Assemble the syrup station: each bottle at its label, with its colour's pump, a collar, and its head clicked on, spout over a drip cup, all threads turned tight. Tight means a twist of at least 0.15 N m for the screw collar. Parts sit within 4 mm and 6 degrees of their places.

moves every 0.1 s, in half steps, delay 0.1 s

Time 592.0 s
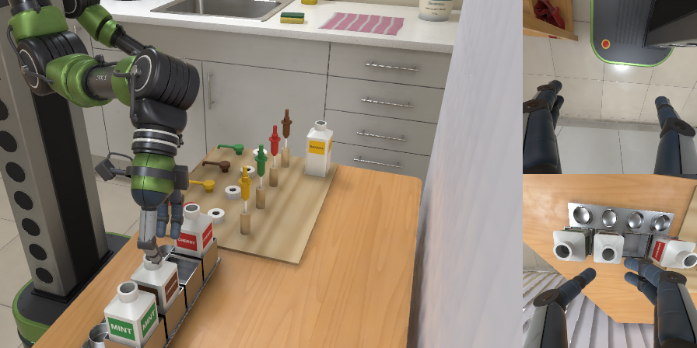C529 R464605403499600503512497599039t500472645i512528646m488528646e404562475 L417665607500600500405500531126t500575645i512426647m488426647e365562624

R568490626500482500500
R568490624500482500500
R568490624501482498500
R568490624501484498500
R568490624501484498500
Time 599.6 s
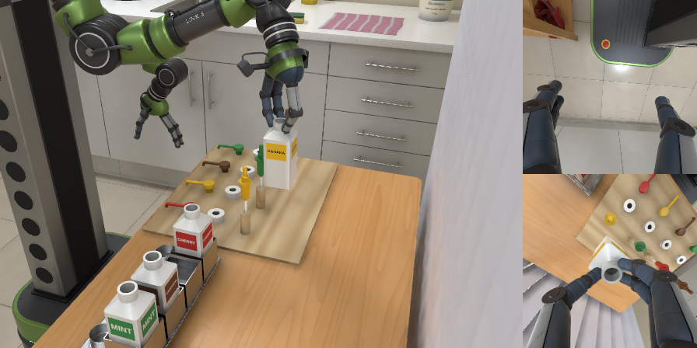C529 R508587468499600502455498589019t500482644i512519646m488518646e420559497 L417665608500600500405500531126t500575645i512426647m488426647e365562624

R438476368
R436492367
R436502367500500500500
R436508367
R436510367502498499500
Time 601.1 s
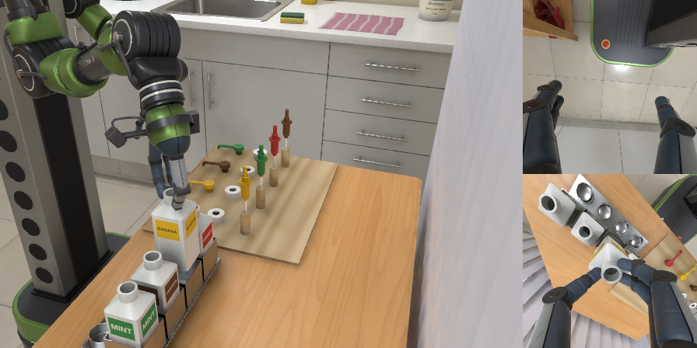C529 R464595416498600504454495589020t500482645i512519646m488518646e397567484 L417665607500600500405500531126t500575645i512426647m488426647e365562624

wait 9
R499496502
hold
hold
R499506504
R500514506498500501500
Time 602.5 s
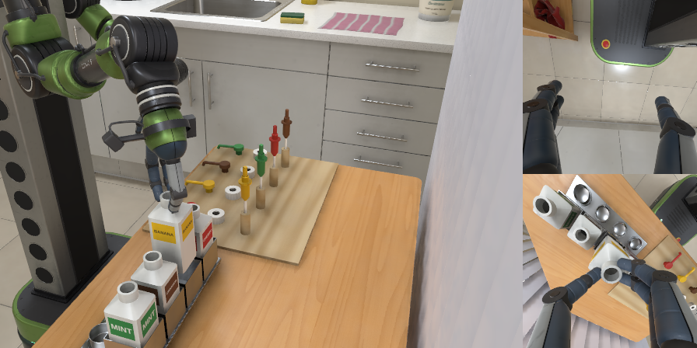C529 R463596417498600504454495589020t500482645i512519646m488518646e396567485 L417665607500600500405500531126t500575645i512426647m488426647e365562624

R500524506
R499528504
R499536502
R497542503
R497552503
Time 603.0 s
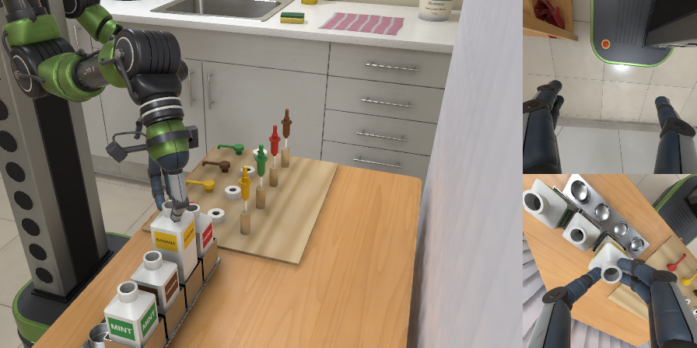C529 R464602417497600504454495589020t500482645i512519646m488518646e395568486 L417665607500600500405500531126t500575645i512426647m488426647e365562624

R497558503
R498556501
R498546501
R498528501
hold
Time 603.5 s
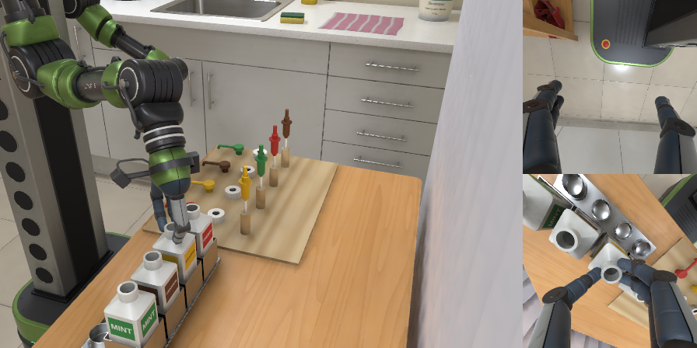C529 R463612417497600504454495589019t500482645i512519646m488518646e393568487 L417665607500600500405500531126t500575645i512426647m488426647e365562624

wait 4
Rt500504498i500496498m500497499
R499498502t500499500i500499500m500499500
Rt500498500i500502500m500502500
R499494502t500497500i500503500m500503500
R501484502t500497500i500504500m500504500
R502470506498502501500t500493500i500507500m500508500
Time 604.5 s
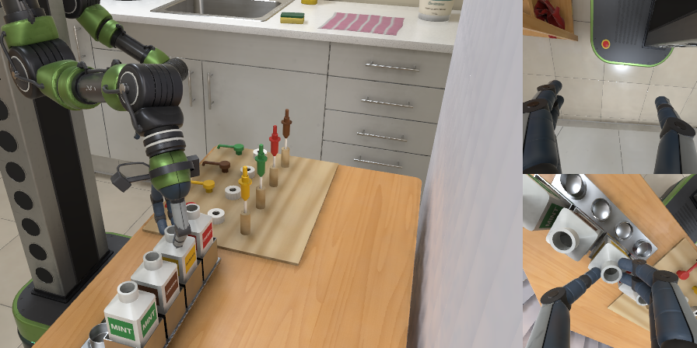C529 R463614418497600504454495589024t500479645i512520646m488520646e393569488 L417665607500600500405500531126t500575645i512426647m488426647e365562624

R513460521498508501500t500493500
R523458541498516499500
R539464570498528499500
R554470592498536499500i500501500
R566476610498542499500t500499501
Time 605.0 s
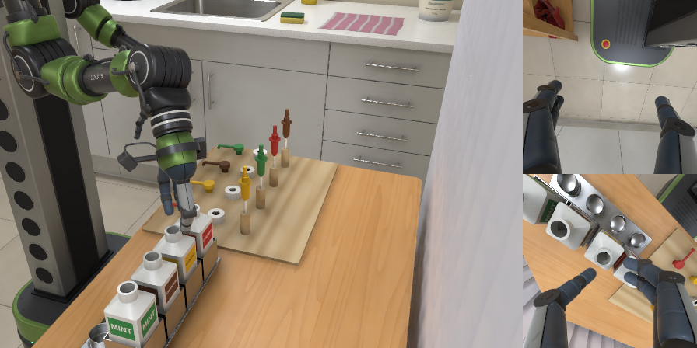C529 R466608421498600503459496591038t500472645i512527646m488527647e394568489 L417665607500600500405500531126t500575645i512426647m488426647e365562624

R570476617498546499500
R573478620498548499500
R571478619496548499500
R567484614498544499500
R562490605498540499500
